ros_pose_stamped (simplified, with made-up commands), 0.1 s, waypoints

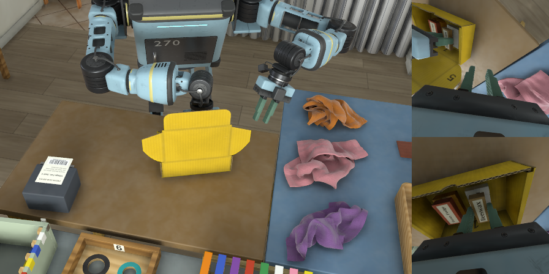R 548 31 55, 23 2 -97, -3 100 1, 30. L 525 214 136, 32 -37 -87, -4 91 -41, 26. Camera 1501 -100 1033, -71 10 -70, 12 99 2
right_pose: {position: {x: 0.5484, y: 0.0314, z: 0.0554}, orientation: {x: -0.014, y: 0.993, z: 0.008, w: 0.118}}
right_gripper: {position: 0.0299}
left_pose: {position: {x: 0.5247, y: 0.2140, z: 0.1363}, orientation: {x: -0.052, y: 0.966, z: -0.202, w: 0.154}}
left_gripper: {position: 0.0259}

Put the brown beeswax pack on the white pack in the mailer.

right_pose: {position: {x: 0.5484, y: 0.0313, z: 0.0394}, orientation: {x: -0.015, y: 0.993, z: 0.010, w: 0.119}}
right_gripper: {position: 0.0278}
left_pose: {position: {x: 0.5240, y: 0.2138, z: 0.1361}, orientation: {x: -0.050, y: 0.967, z: -0.197, w: 0.151}}
